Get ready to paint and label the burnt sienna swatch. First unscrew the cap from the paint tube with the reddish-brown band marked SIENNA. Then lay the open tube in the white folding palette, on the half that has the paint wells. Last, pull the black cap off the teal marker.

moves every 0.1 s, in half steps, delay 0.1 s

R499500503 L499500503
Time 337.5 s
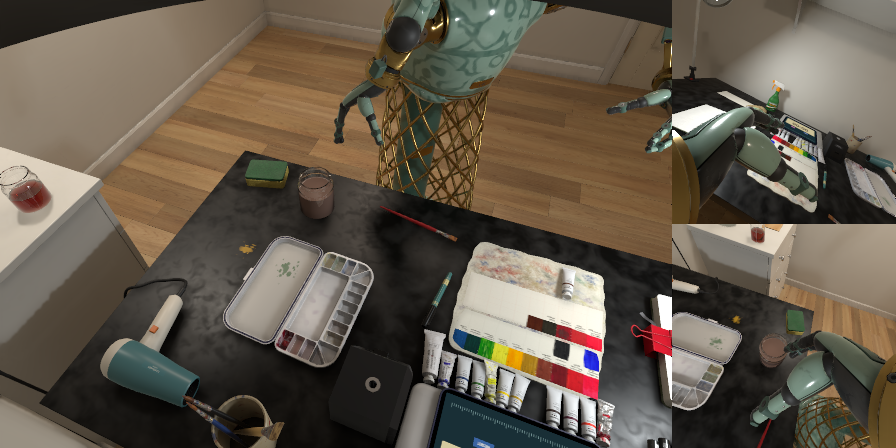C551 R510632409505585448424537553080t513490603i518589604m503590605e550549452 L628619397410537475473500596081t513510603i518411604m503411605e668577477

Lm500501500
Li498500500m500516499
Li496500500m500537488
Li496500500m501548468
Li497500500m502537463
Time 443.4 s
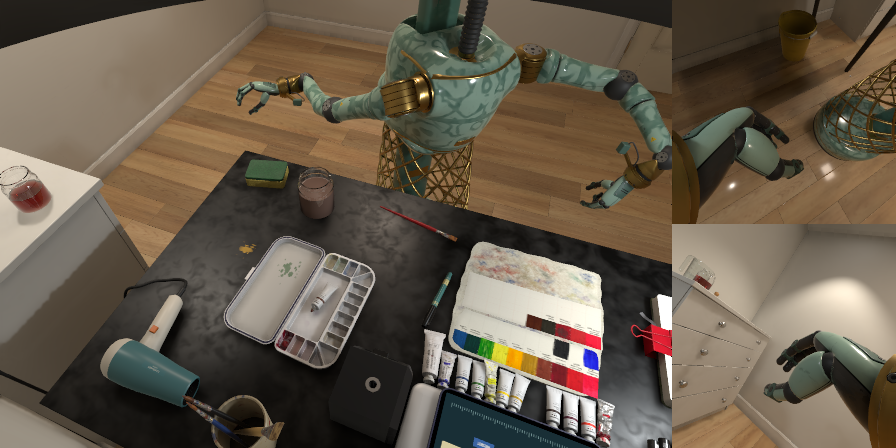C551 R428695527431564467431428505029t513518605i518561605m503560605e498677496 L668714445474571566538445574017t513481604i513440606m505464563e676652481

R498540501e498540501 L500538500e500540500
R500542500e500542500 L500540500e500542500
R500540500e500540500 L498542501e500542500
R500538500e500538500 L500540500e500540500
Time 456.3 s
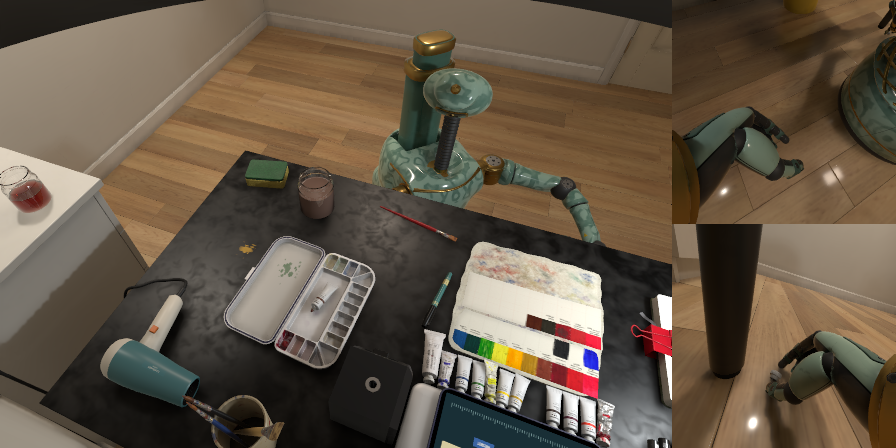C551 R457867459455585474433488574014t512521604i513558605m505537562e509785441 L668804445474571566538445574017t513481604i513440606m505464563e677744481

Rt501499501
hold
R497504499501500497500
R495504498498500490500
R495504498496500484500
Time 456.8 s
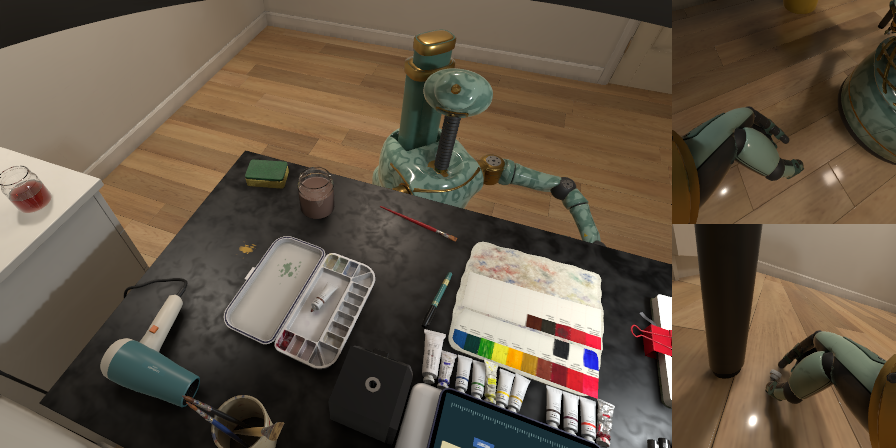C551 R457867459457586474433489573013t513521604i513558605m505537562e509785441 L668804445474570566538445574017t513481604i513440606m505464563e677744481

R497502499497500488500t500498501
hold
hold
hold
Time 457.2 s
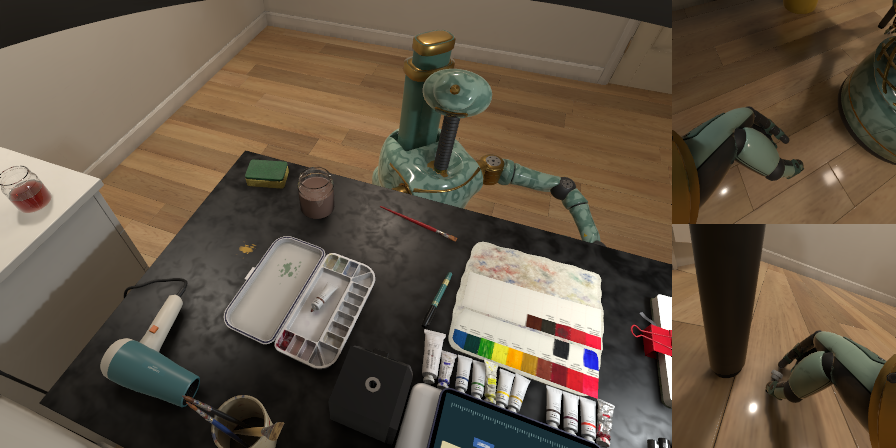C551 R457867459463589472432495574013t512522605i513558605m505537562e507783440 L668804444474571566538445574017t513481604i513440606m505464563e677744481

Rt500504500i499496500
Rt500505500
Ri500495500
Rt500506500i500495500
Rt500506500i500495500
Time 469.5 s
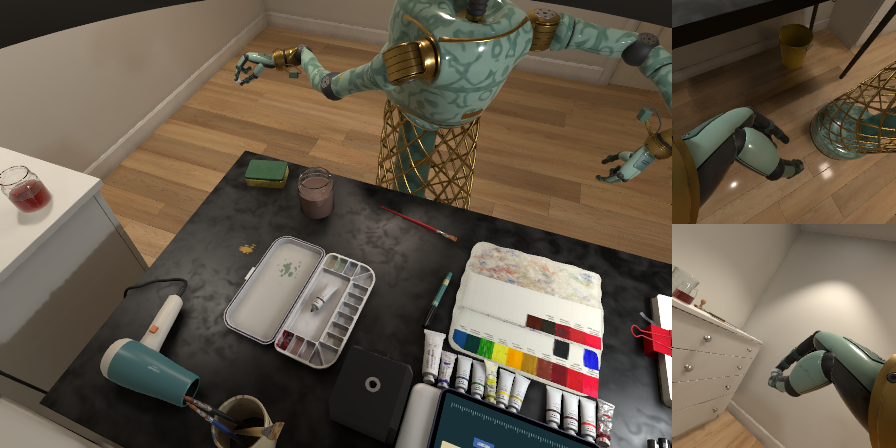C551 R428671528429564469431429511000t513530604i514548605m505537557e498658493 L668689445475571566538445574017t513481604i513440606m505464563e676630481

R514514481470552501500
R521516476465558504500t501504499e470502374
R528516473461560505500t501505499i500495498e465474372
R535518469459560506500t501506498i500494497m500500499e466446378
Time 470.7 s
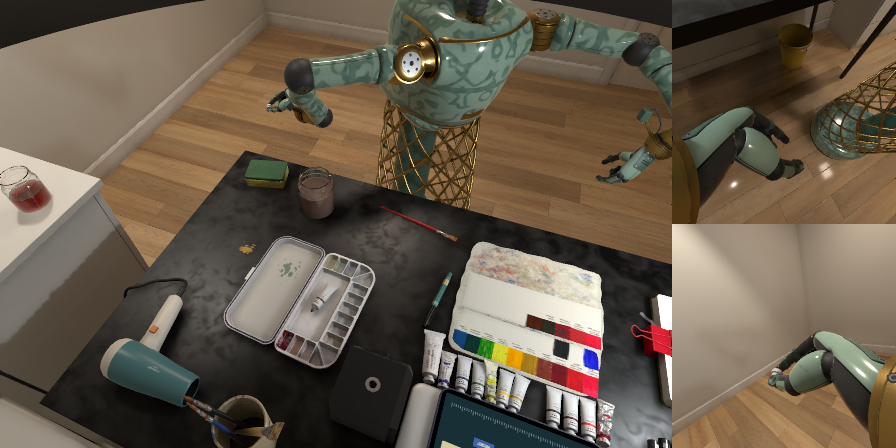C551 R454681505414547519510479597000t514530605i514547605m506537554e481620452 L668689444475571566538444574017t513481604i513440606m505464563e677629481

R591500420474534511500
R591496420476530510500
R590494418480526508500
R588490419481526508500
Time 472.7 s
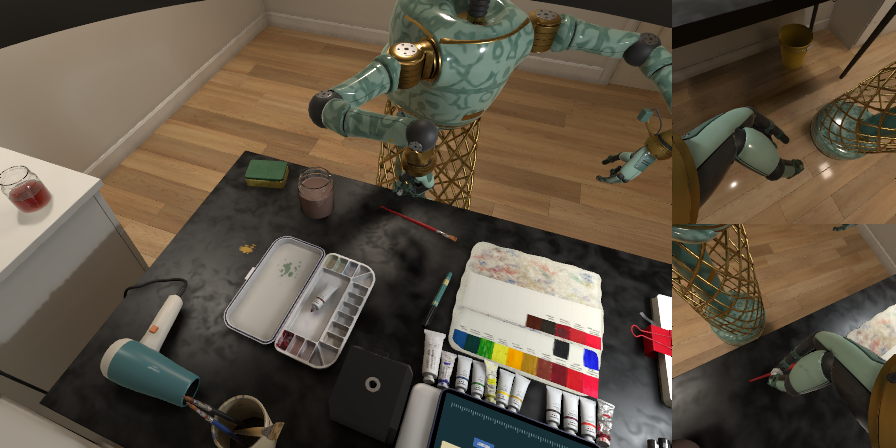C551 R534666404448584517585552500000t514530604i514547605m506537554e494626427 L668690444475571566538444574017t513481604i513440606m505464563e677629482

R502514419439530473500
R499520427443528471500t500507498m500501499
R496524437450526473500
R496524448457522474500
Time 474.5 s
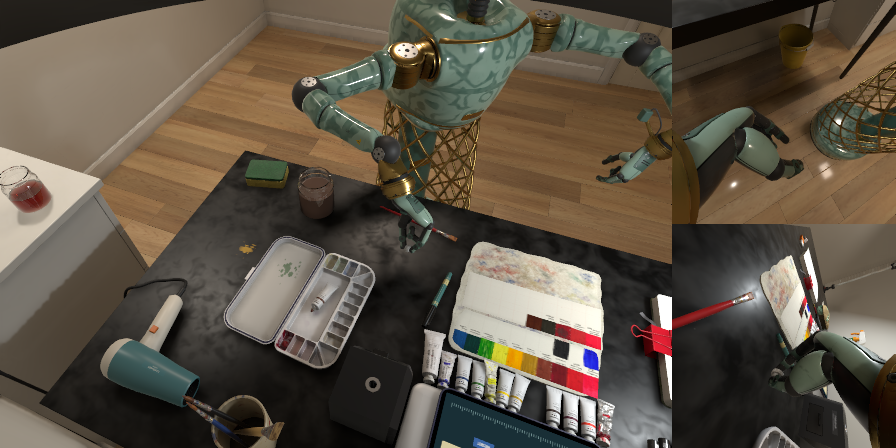C551 R535675375478591466584500446000t513530604i513548605m506537556e485627439 L668689444475571566538444574017t513481604i513440606m505464563e677629482

R501528502
R499526503
R499522503
R501514502
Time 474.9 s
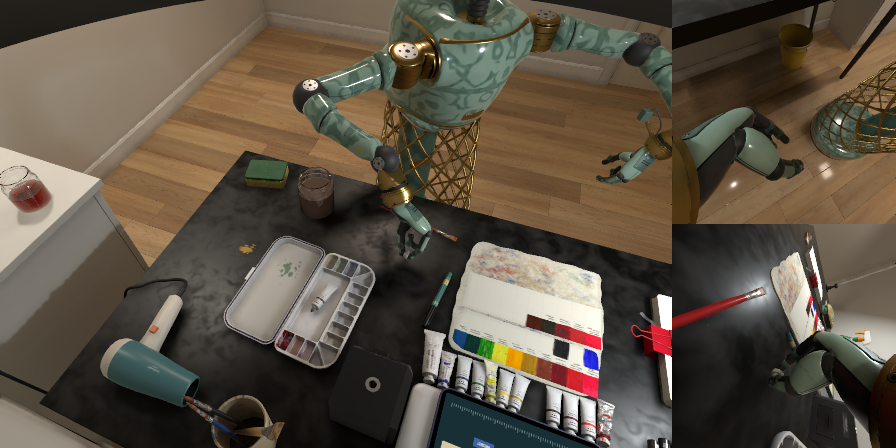C551 R535681375478591466584500446000t513530604i513548605m506537557e486627439 L668689444475570566538444574017t513481604i513440606m505464563e677629482

R501508502
hold
R499502503
hold
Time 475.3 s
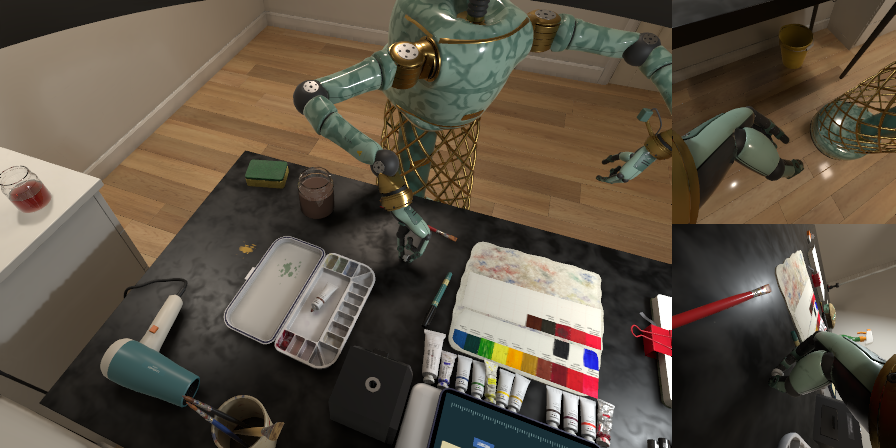C551 R535682375478591466584500446000t513530604i513548605m506537557e486628438 L668689444475571566538445574017t513481604i513440606m505464563e677629482

hold
Rt501502500i500498500
Rt500499500i500499500
Rt500498500i500502500
Rt500497500i500503500
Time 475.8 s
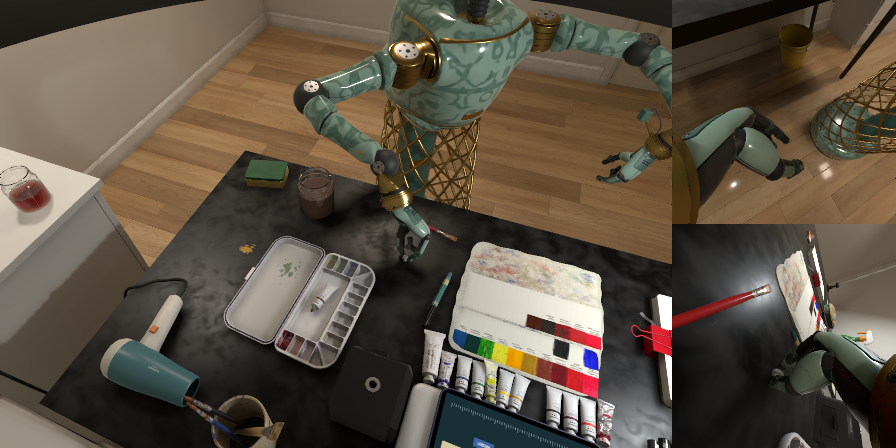C551 R535682375478591466584500446000t513529605i513548605m506537557e486628438 L668689444474571566538445574017t513481604i513440606m505464563e677629482

R501502502t500496500i499505500
Rt500491500i499510500m500500501
Rt500488500i499514500m500500502
Rt501488500i500514500m500501503
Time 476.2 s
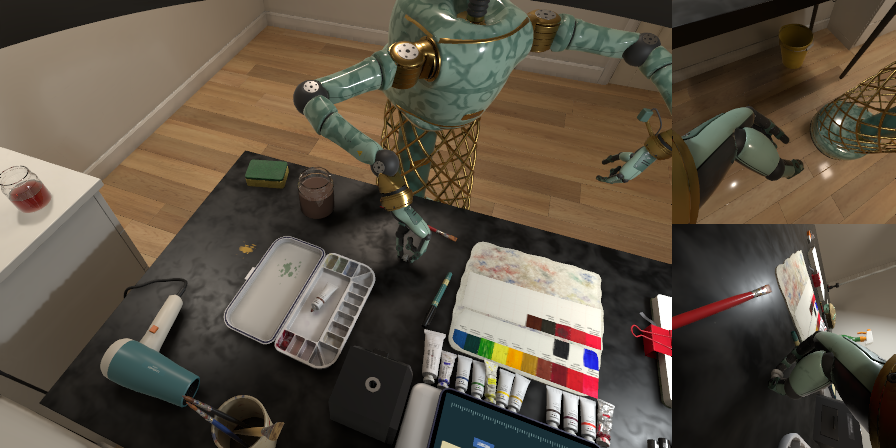C551 R535682375478591466584500446008t512524604i513553605m506537557e486628438 L668689444475570566538444574017t513481604i513440606m505464563e677629482

Rt501490500i500511500
Ri500508500m500499504
R499498503i500504500
R499494503t501505500i501499501
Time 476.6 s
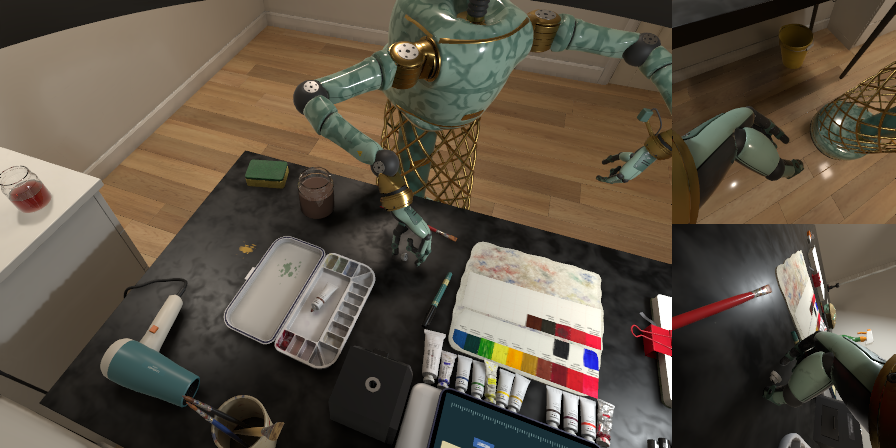C551 R535682375478591466584500446024t512514604i513565605m506537560e486628438 L668689444475571566538444574017t513481604i513440606m505464563e677629482

R500484500t500509499i500494500m500500498
R502470499497498499500t500510499i500493500m500500497
R504458494495498498500t500501500i500498500m500500501
R508450488491498495500t500500501i500499500m500500502
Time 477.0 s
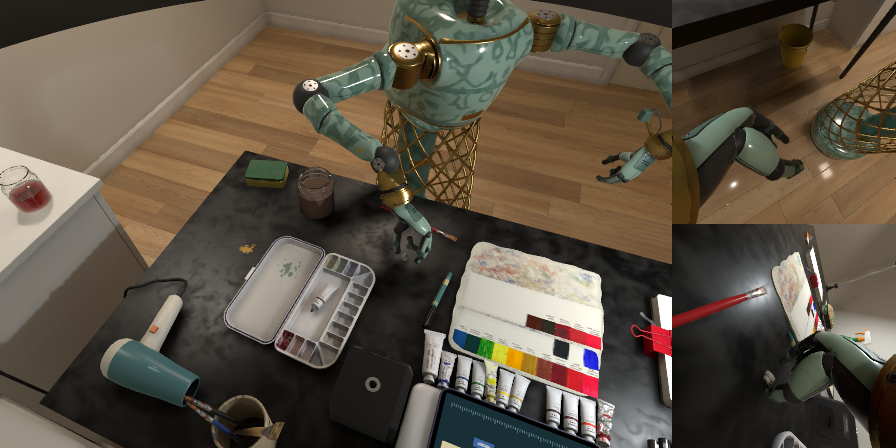C551 R535679375479591465585500447016t513520604i513562605m506536560e486627439 L668689444475570566538444574017t513481604i513440606m505464563e677629482

R511454485491496495500t500504500i500495500m499500500
R510468487491496495500t500500501i500498500m500500501
R505482491494496496500t500497500i500500501
R501492497497498497500i500502500
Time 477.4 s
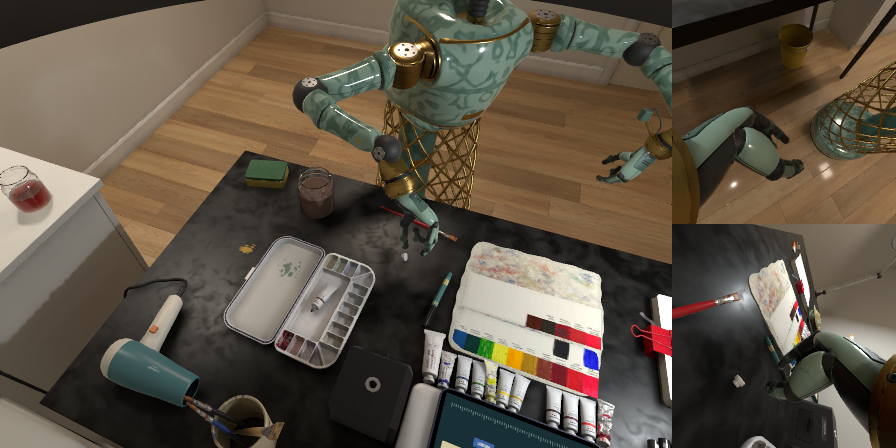C551 R537670372483590460586494449012t513522604i513559605m505536561e486626439 L668689444475571566538444574017t513481604i513440606m505464563e677629482

Rt500497500
hold
hold
Rt500499500i500502500
Rt500493501i499508501
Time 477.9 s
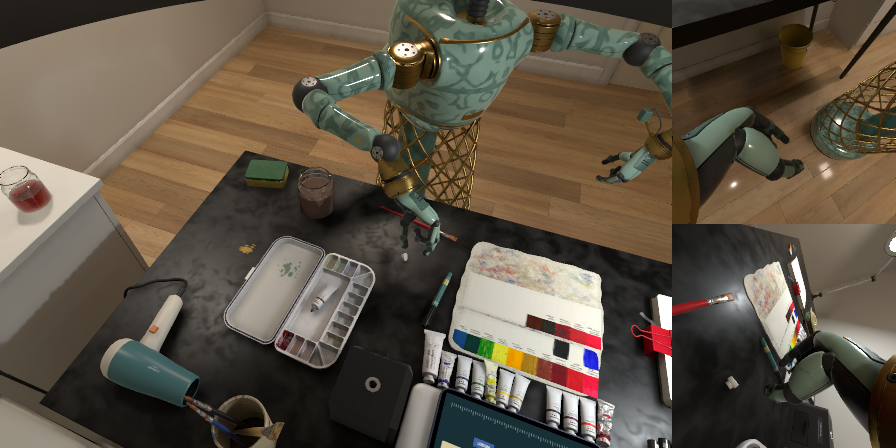C551 R537669371484590458586492450018t513518605i513561605m506536563e486626439 L668689444475571566538444574017t513481604i513440606m505464563e677629482

Rt500484501i499518501
Rt500479500i500522500
Rt501479499i501520498
Rt500486498
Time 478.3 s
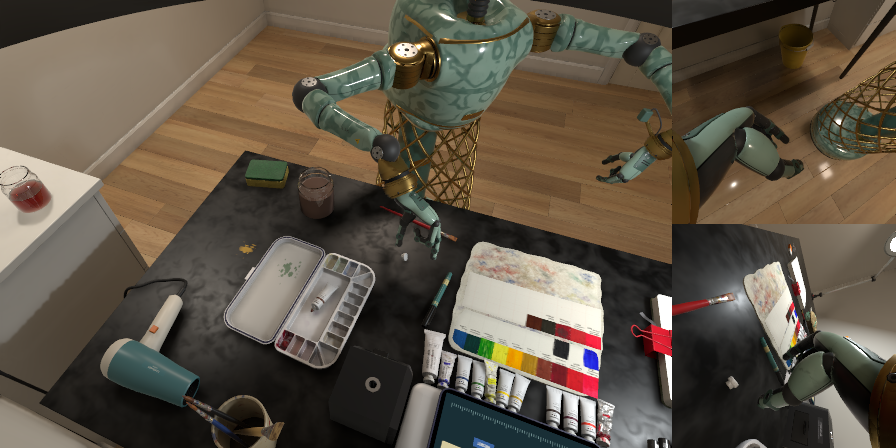C551 R537669371484590458586492450044t512502606i512581606m506536563e486626439 L668689444475571566538444574017t513481604i513440606m505464563e677629482

Rt500491498i500506498
hold
hold
hold
hold
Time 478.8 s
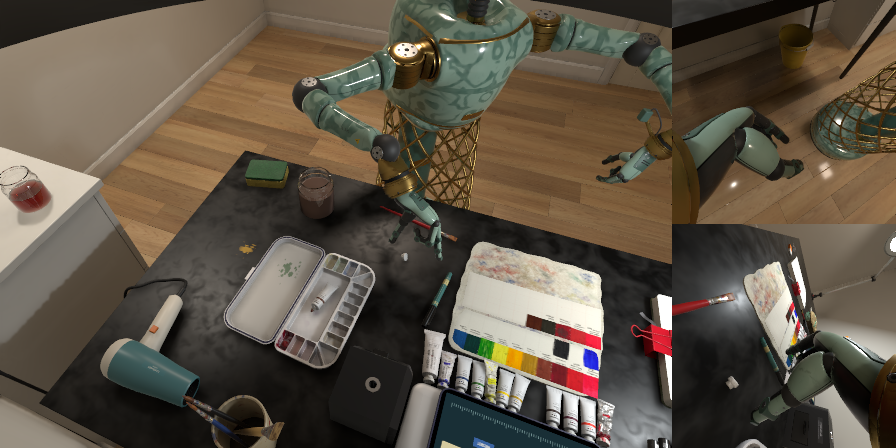C551 R537669371484590458586492450059t513490603i513588604m506536563e486626439 L668689444475571566538444574017t513481604i513440606m505464563e677629482

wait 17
Lt500503501i500496501
Lt500512502i500487501
Lt500522501i500479500
Lt500525498i500476497
Lt500519497
hold
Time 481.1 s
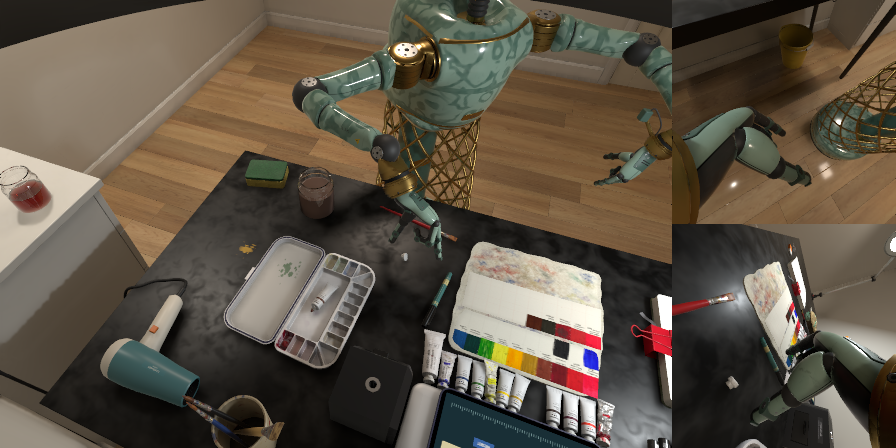C551 R537669371484590458586492450059t513490603i513588604m506536563e486626439 L668689444475571566538444574046t512500606i513420606m505464563e677629482

hold
hold
Li500499500
hold
hold
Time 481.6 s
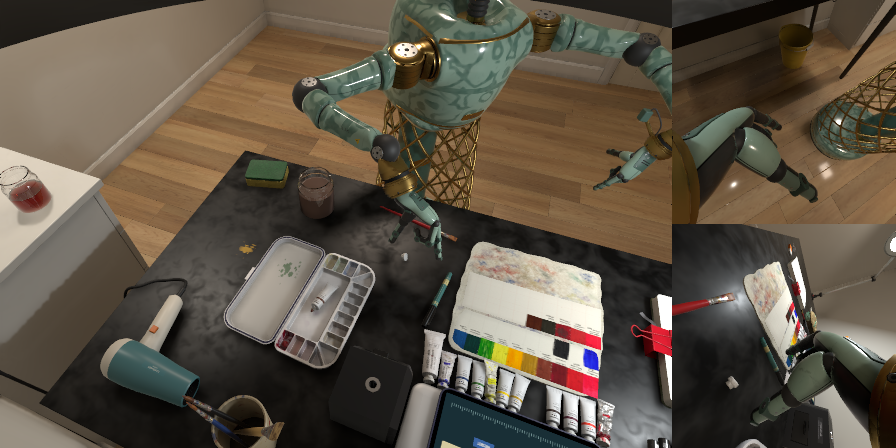C551 R537669371484590458586492450059t513490603i513588604m506536563e486626439 L668689444475571566538444574061t512511603i513410604m505464563e677629482

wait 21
R501498502t500502500i500499500 Lt500499500i500501500
R501494502t500509499i500492499 Lt500492501i500508501
R504488500t500514495i500488493 Lt500489497i500513495
R513480490497500503500t500515489i500489491 Lt500486492i500516489
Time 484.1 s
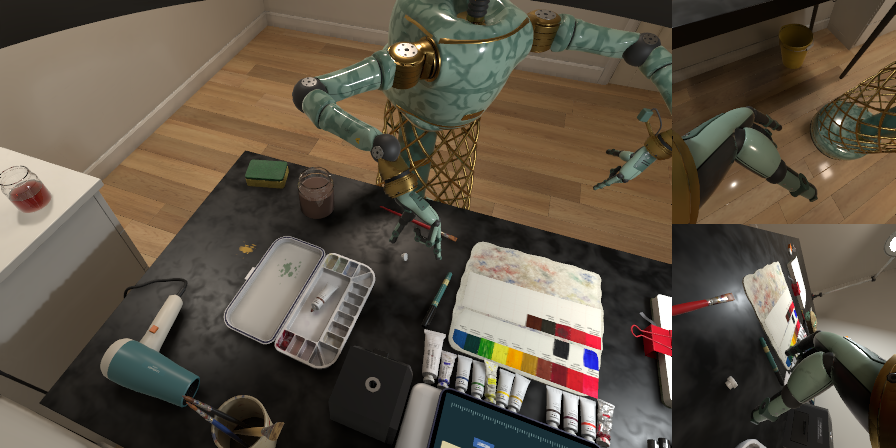C551 R537668371484590458586492450055t513493604i512585605m506536563e486626439 L668689444475570566538444574057t513509604i513413604m505464563e677629482

R522476480494502507500t500512488i500490487 Lt500487487i500513487
R530480473495502509500t501511491i501490492 L501500502t501489489i501510491
R533490469495502509500t501511495i501490495 Lt501489493i501510496
R533500469495502509500t501510498i501490498e534512456 Lt501490497i501508499e497502493
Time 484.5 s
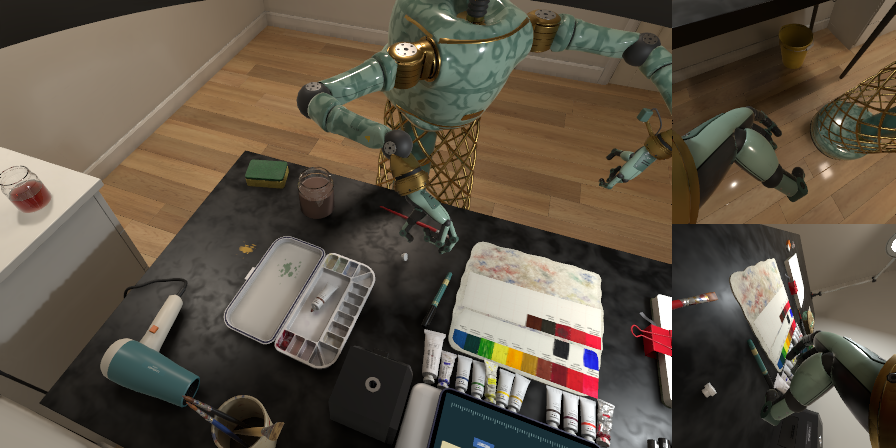C551 R542664367480588456586494449030t513510592i513569593m506536563e489627433 L668689444475571566538444574031t513492593i513432592m505464563e677629482

R531508470495502509500t500505499i500495499e535516460 Lt500494499
R529518471495502509500i501495500
R525524472494500507500i501496500
R517530478494500507500i500497500
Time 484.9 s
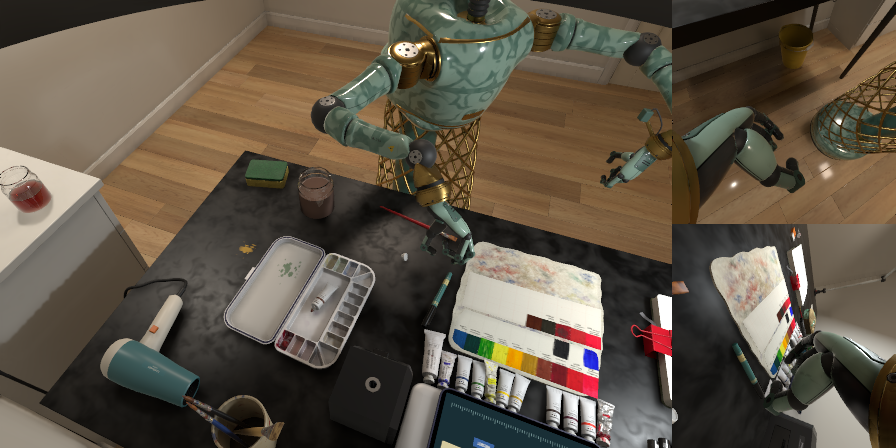C551 R548666359474585454586498448017t514518590i514560591m506536563e496629425 L668689444475571566538444574019t514483591i514440591m505464563e677629482

R511534485496502506500t501503500
R505528491497500503500t501502500 Lt500499499i500503499m500500499
R501518497t500502500i500497500m500500499 Lt500498500i500501500m499500500
R498508501498500501500t500502500i500500501m500501500 Lt500499500i500502500m500500499
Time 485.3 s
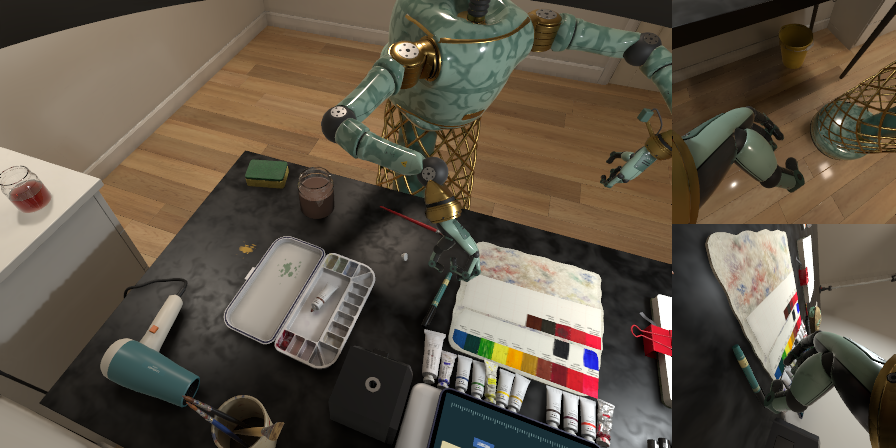C551 R551673355470582451585500448014t514520590i514557591m506536563e500632421 L668689444475571566538444574017t513482590i514441591m505464562e677629482

R499502503i500498500m500500499 Li500499501m500500501
Ri500501500m499500500
hold
R500500500502500499500
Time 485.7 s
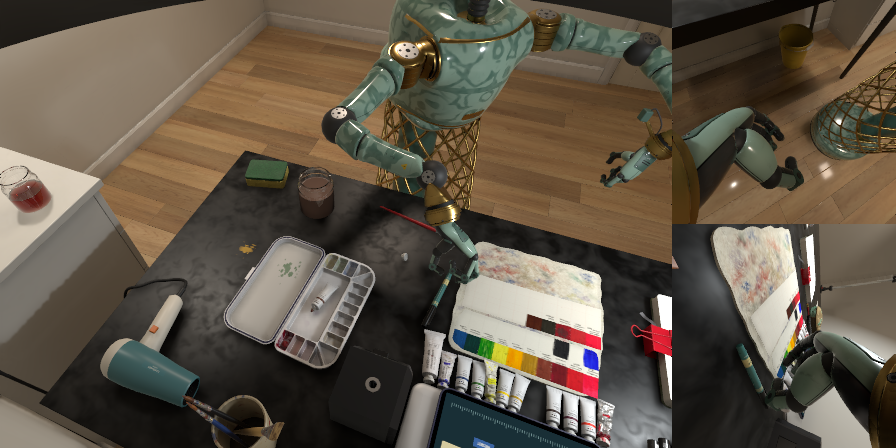C551 R551673355470582451585500448011t514522590i514556592m506536562e501632421 L668689444475571566538444574016t513481590i514441592m505464563e677629482

R497506499509500494500 Lm500500499
R495514498517500489500
R492518497523500487500
R491520495526500485500
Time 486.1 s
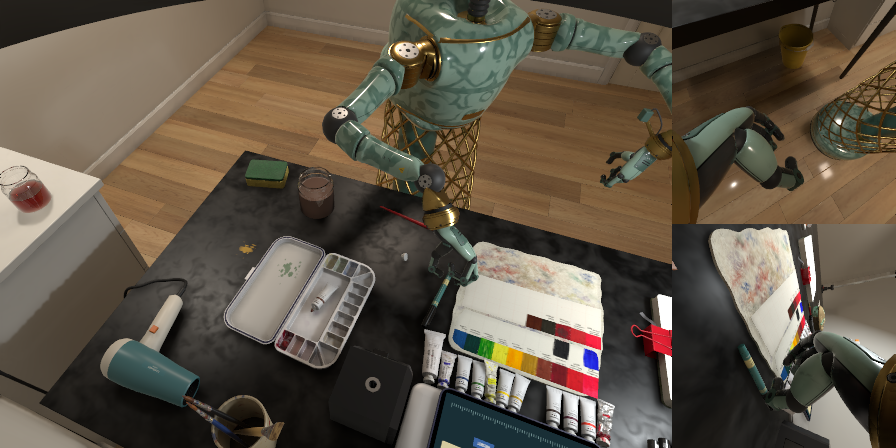C551 R551675354473586457585500448012t514522590i514557591m505536562e501632421 L668689444474571566538444574017t513481590i514441592m505464562e677629482

R491522493527500482500
R491522495527500482500
R494522496524500484500
R497522497521500487500
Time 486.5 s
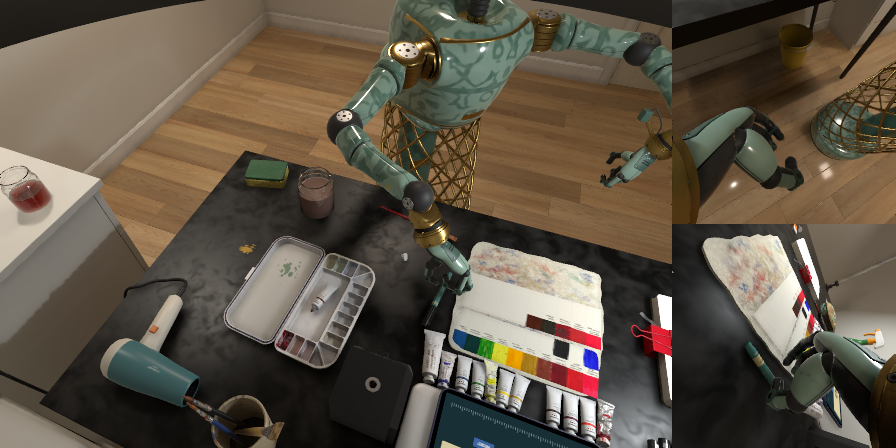C551 R549680353485596476585500448012t514522590i514557591m505536562e504632419 L668689444475571566538444574017t513481590i514441592m505464562e677629482

R497518499512500493500
R498514501
R499512503
hold
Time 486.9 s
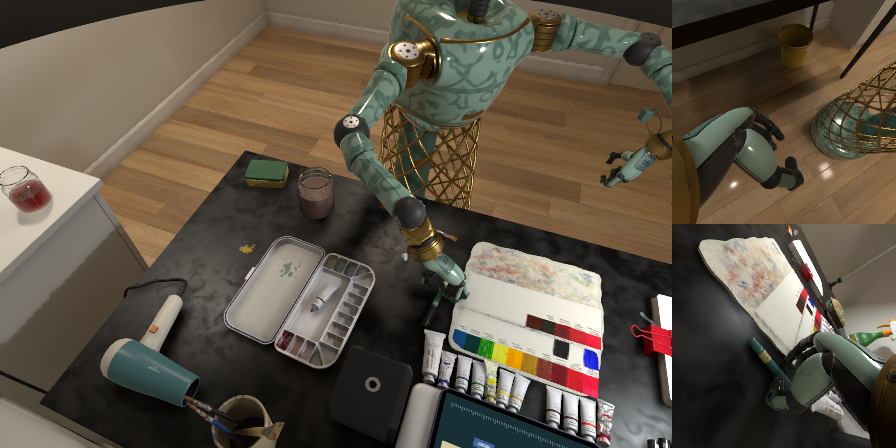C551 R549684352491598485586500448012t514522590i514557591m505536562e506634417 L668689444475570566538444574017t513481590i514441592m505464562e677629482

R501502502
hold
hold
Rt500504500i500496500
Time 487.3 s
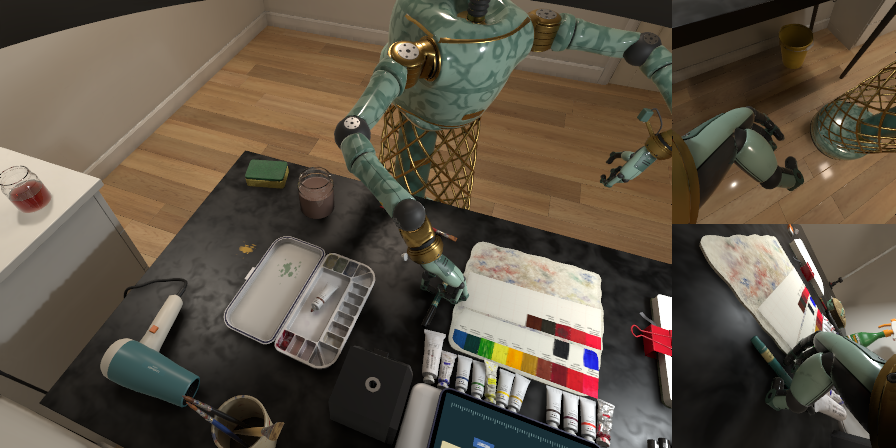C551 R549685352491598485586500448012t514522590i514556591m505536562e507635417 L668689444475571566538444574017t513481590i514441592m505464562e677629482

Rt500505500
Ri500496500
Ri500496500
Ri500496500
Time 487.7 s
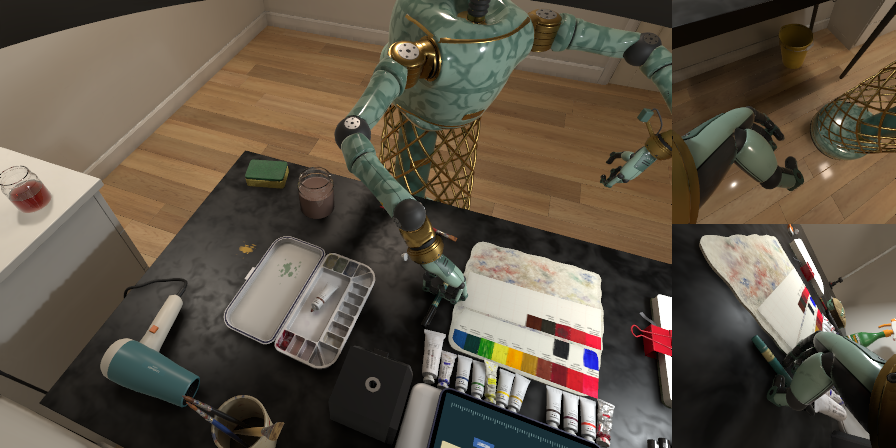C551 R549685352491598485586500448006t514526590i515553591m505536562e507635417 L668689444474570566538444574017t513481590i514441592m505464562e677629482

Rt500501500i500496500
Rt500502500i500496500
Rt500502500i500496500
Rt500503500i500496500
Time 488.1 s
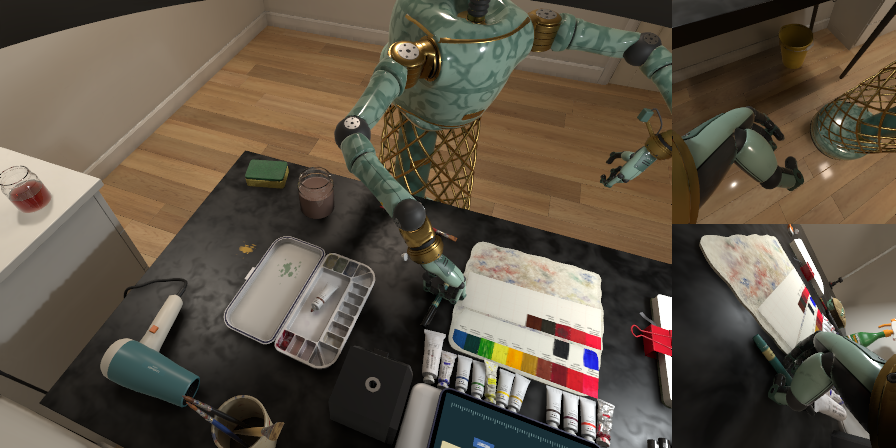C551 R549685352491598485586500448002t514528590i515549591m505536562e507635417 L668689444474571566538444574017t513481590i514441592m505464562e677629482

R499502503t500500499i500499499
Rt501503498i501497498m500500499
Rt501505497i501495497m501500497
hold
